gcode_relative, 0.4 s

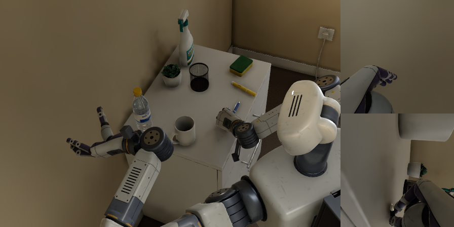R 562 -72 14, 54 -57 -61, 76 64 7, 0, tips 13 37 125, 16 56 127, 6 44 71, -10 40 63, -22 39 57. L 416 470 466, 97 24 4, 20 -88 43, 96, tips 15 12 123, 21 -106 124, 4 -106 125, -13 -107 122, -28 -104 102. Base. Camera -370 485 1360, 61 -20 -76, -42 -90 -9

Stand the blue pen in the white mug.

T1 G91 G1 X-0.4 Y-0.2 Z44.3
T1 M100 (middle) 0.0 0.0 -1.0
T1 M100 (ring) 0.0 1.0 -1.4
T1 M100 (little) 0.8 1.1 -1.4
